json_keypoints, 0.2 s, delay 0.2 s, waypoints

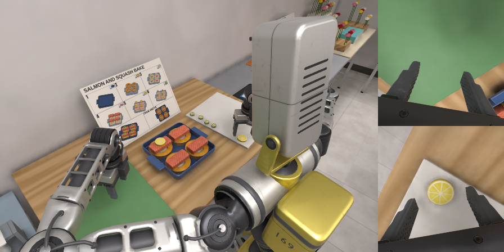R 331 -286 55, 0 0 -100, 57 82 0, 72. L 376 300 122, 0 0 -100, 64 -77 0, 62. Base. Camera -89 412 755, 57 -50 -65, -64 -77 3
{"right": {"points": [330.8, -285.2, 174.5, 304.5, -323.4, 54.6, 357.4, -247.8, 54.4]}, "left": {"points": [375.9, 299.9, 241.6, 402.2, 268.6, 121.5, 349.7, 331.3, 121.6]}, "base": [0.0, 0.0, 0.000]}

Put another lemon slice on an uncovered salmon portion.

{"right": {"points": [331.1, -285.7, 164.5, 304.4, -323.4, 44.5, 357.4, -247.9, 44.5]}, "left": {"points": [375.3, 299.9, 241.9, 402.2, 268.7, 122.0, 349.2, 331.0, 121.7]}, "base": [-0.2, 0.0, 0.000]}
